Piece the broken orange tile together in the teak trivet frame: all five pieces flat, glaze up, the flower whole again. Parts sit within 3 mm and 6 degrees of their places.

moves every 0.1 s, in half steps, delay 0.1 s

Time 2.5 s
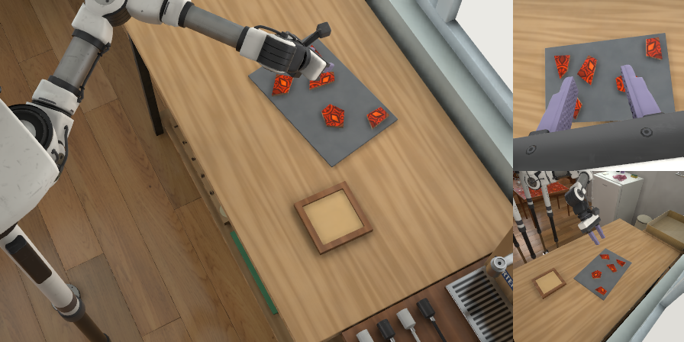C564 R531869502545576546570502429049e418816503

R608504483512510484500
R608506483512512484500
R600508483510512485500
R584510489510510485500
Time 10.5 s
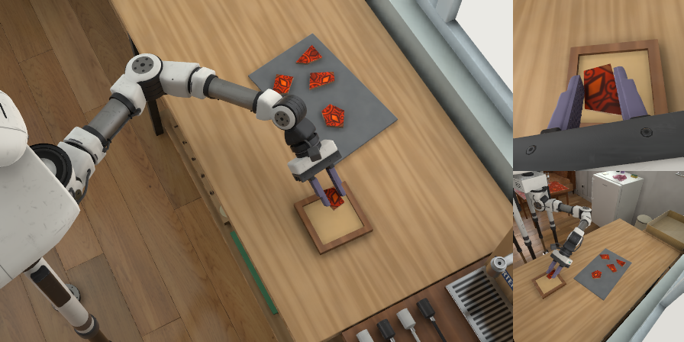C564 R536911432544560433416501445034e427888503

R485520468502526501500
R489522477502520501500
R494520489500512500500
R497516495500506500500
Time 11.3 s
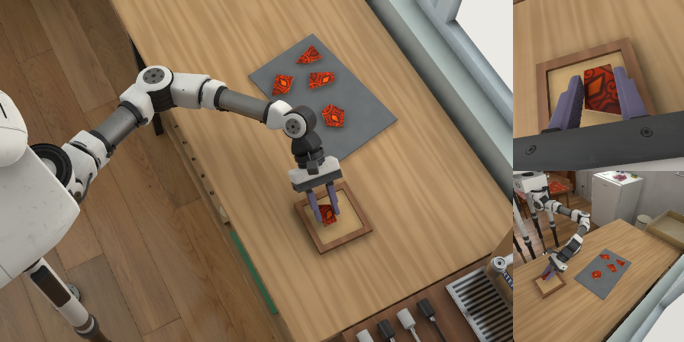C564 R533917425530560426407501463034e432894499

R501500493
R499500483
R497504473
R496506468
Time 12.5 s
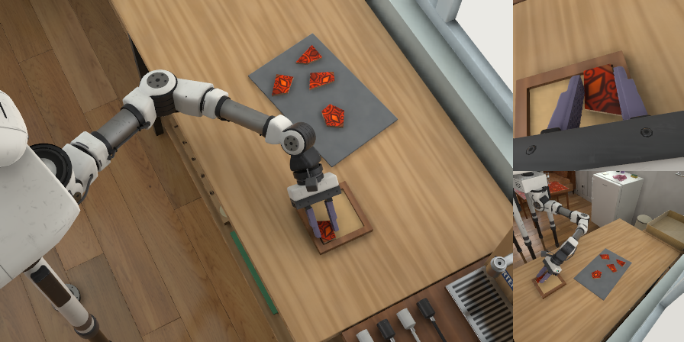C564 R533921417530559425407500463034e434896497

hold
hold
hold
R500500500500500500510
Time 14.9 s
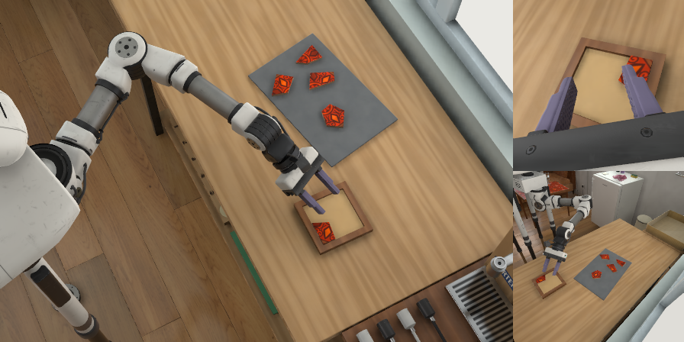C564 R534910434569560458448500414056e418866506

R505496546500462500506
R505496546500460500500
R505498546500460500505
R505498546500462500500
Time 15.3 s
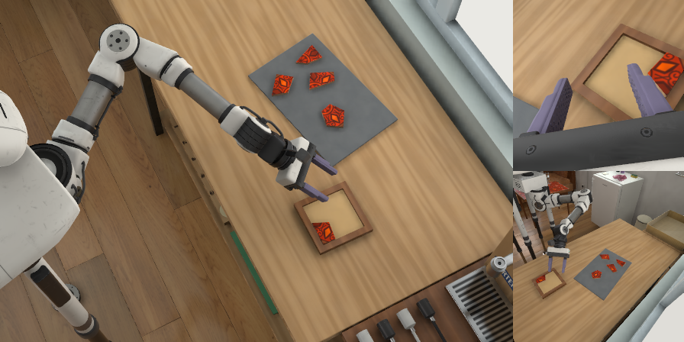C564 R535909442577560477471500404067e416861506

R505498546499462502503
R505498546500460500500
R506500548500462500500
R506500548500462500500
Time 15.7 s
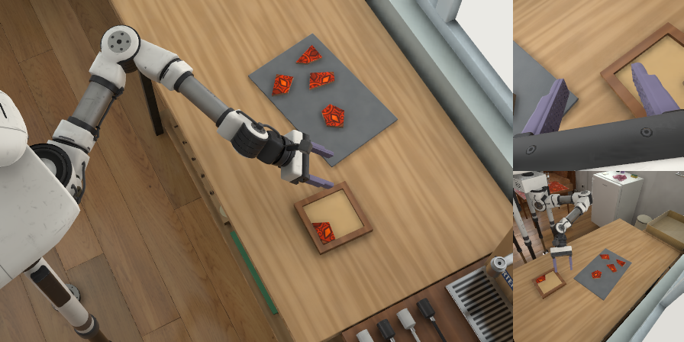C564 R536909454580560502503500400070e417864506

R505500549502462501500
R503502548502462501500e521494489
R503502548500462500500e522492487
R506502548500462500500e523492486
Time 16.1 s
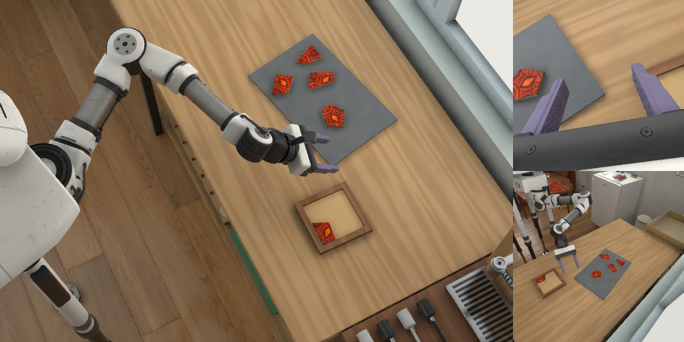C564 R536909463577560522528500404070e420864505

R506502548500462500500
R505502546500462500500
R503502548500460500500
R503504548500460500500
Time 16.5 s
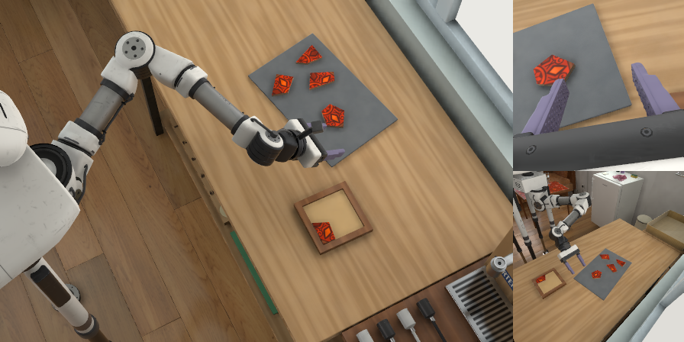C564 R537909474567560543554500416070e425863502

R505504546500462500500
R505504546502462501500
R504506544502462501500
R504508541500462500500
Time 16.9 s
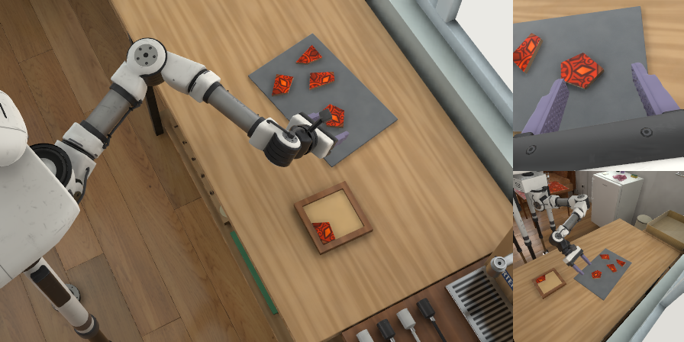C564 R538910484552560560576500435070e432864497

R503508542500462500500
R503508542500462500500
R503510540500462500500
R504514535500464500500
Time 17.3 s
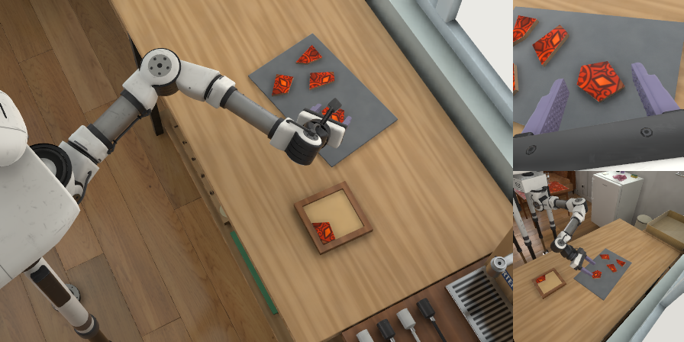C564 R539912493533561572591500459070e439866492

R505518531500468500500
R503522524500472500500
R501522517500478500500
R501522508500488500500
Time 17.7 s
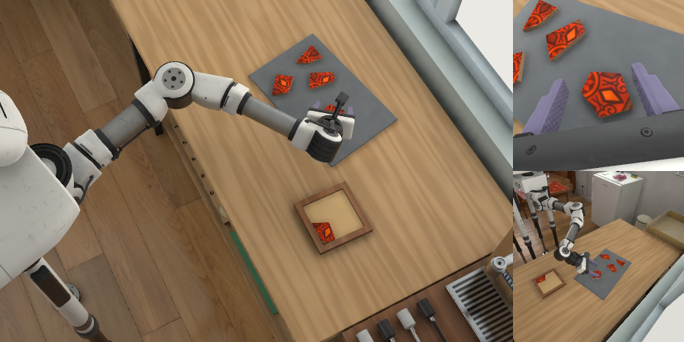C564 R539916499515561578598500481070e447870486

R499518504
hold
R500502500500500500500
hold
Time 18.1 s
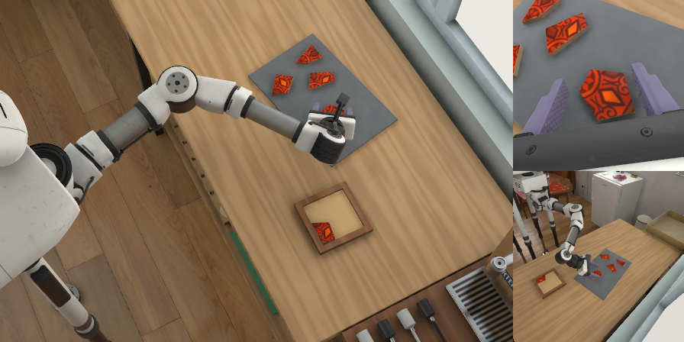C564 R539919500512561578599500484070e448873485

hold
R502506504
R503512508501498498500
R503516508
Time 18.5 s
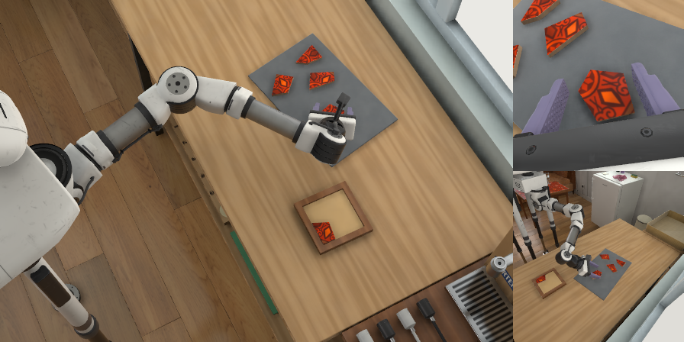C564 R539920501512561578599500485070e448873484

R502516504500500500500
R500512503
R500508503
hold
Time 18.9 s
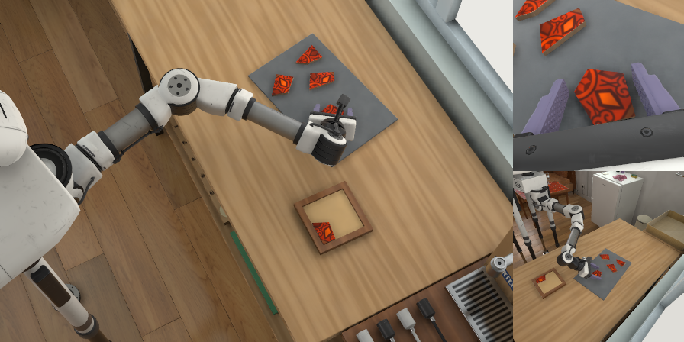C564 R540923502512561579599500485070e449875484

hold
R498500499500500500480
hold
hold
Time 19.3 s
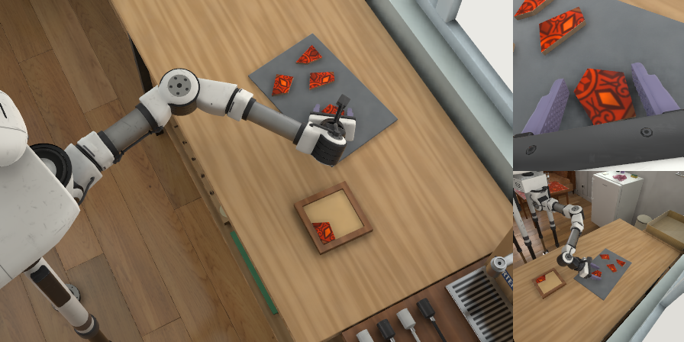C564 R540923502512561579599500485070e449875484

hold
hold
hold
hold
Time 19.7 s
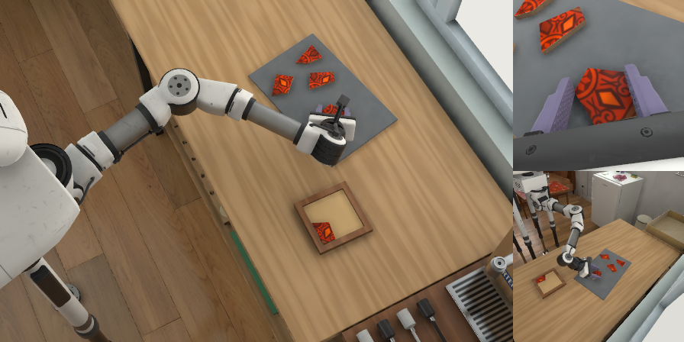C564 R540923502512561579599500485056e449875484

R500498500500500500492
hold
hold
hold
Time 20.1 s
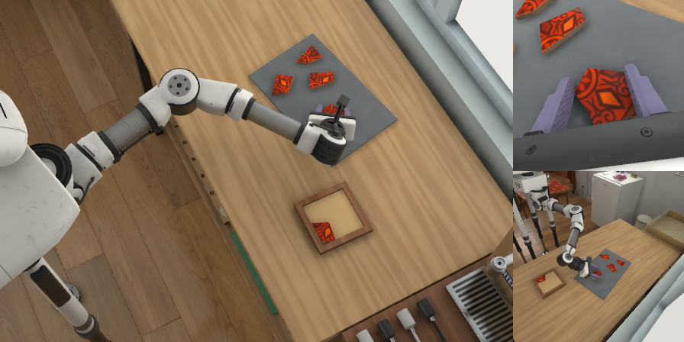C564 R540923502512561579599500485056e449875484

R500490500500502500500
R500478497500506500500
R498468493500512500500
R498468487500520500500
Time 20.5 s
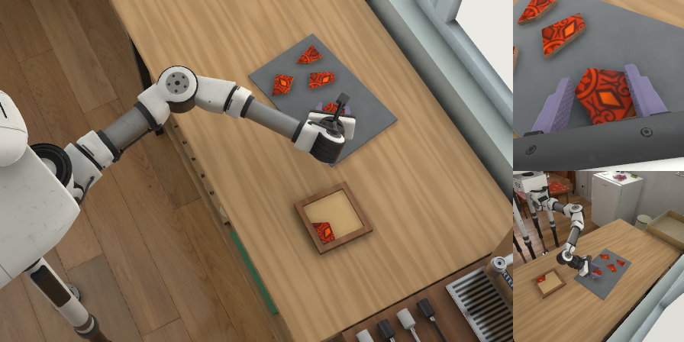C564 R540920501514561578598500482056e448874485

R497472482500528500500
R497476476500534500500
R495482472500538500500
R494484471500538500500
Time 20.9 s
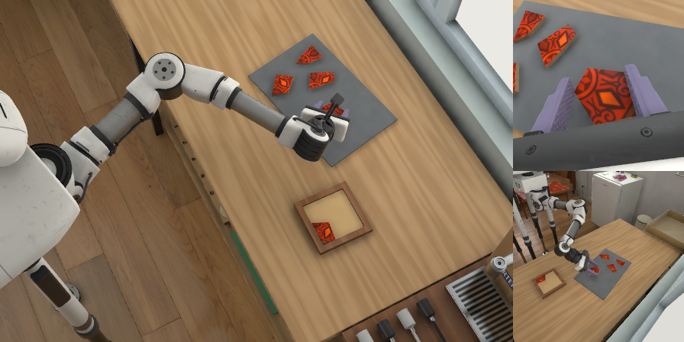C564 R539914497531560573592500461056e441869491

R494488468500538500500
R493492465500538500500
R493494465500538500500e459484525
R493494465500538500500
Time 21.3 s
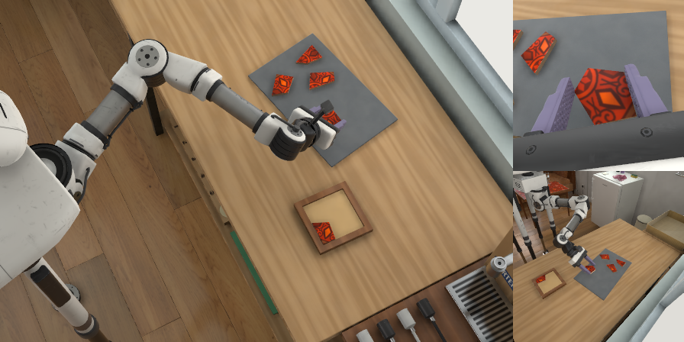C564 R538912489551560562577500436056e432865498

R493494462499538502500
R492496461499538502500
R492496461500536500500
R493496462500536500500
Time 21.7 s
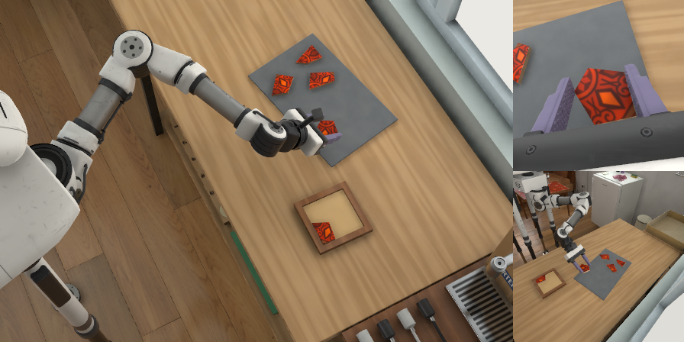C564 R536911481566561545556500417056e424863502

R495498461500538500500
R493500459500538500500
R492500458500538500500
R492498458500538500500e471496512
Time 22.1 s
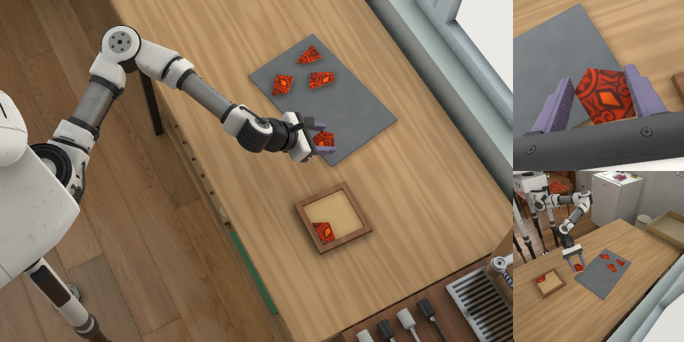C564 R535910472576560525531501405056e417864506

R490498460498538499500e474494509
R492498458499538502500
R493500459499538502500
R493500459500538500500
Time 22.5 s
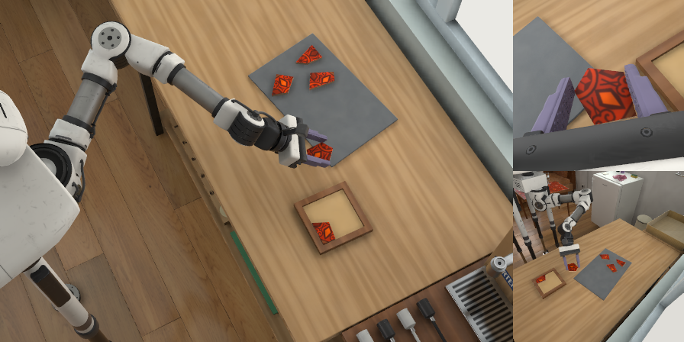C564 R533910463579561503503500400056e411863508

R490500460500538500500
R492502458500538500500e491480498
R492502458500538500500
R493502459500538500500
